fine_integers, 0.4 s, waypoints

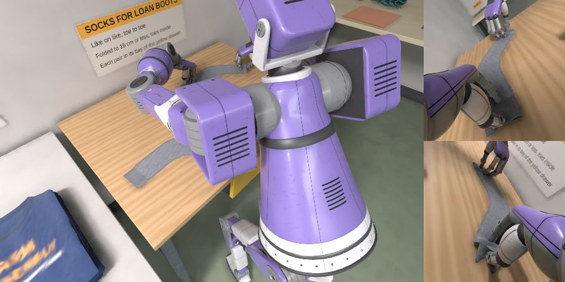R 664 -253 836, 11 -2 -99, 45 89 4, 19, tips 14 27 124, 21 60 125, 4 63 125, -13 65 121. L 661 39 837, 1 -3 -100, -47 88 -3, 25, tips 15 -20 125, 21 -58 126, 4 -60 126, -13 -60 122. Base. Camera -237 319 1477, 61 -25 -75, -42 -91 -3
66371,-25317,83562,7118,29458,157,1908,1361,2721,12410,2101,5982,12517,401,6278,12515,-1265,6538,12121,66093,3930,83692,-7594,30402,-457,2474,1454,-1957,12487,2141,-5835,12591,377,-6027,12559,-1269,-6034,12152,0,0,0

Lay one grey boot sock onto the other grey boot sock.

66621,-24672,83157,7111,29499,197,602,1464,3200,12403,2086,5110,12528,401,5460,12518,-1265,5885,12123,66346,3313,83191,-7585,30417,-524,1222,1459,-2288,12464,2151,-4770,12477,376,-5042,12522,-1271,-5219,12158,0,2,0
